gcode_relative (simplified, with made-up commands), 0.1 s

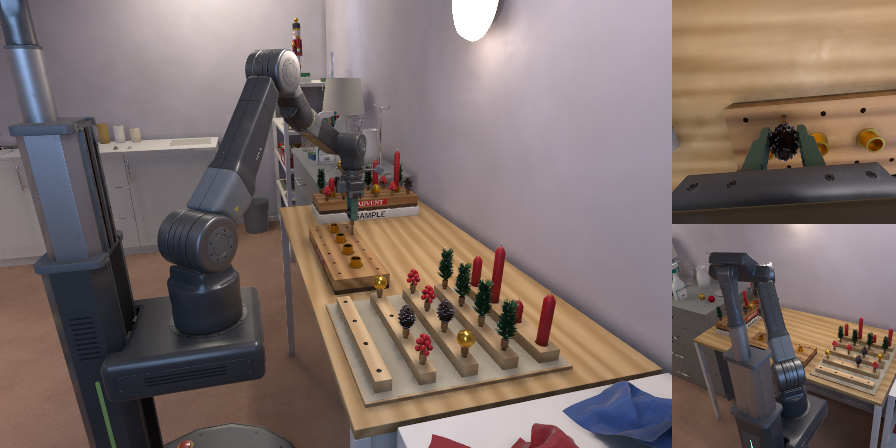R 492 405 113, 0 0 -100, 0 -100 0, 33. Base. Camera 163 -826 550, 20 92 -35, 97 -22 -1

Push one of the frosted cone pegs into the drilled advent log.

G91 G1 X-0.6 Y-0.2 Z-7.2 A0.0 B0.0 C0.0 S30.4
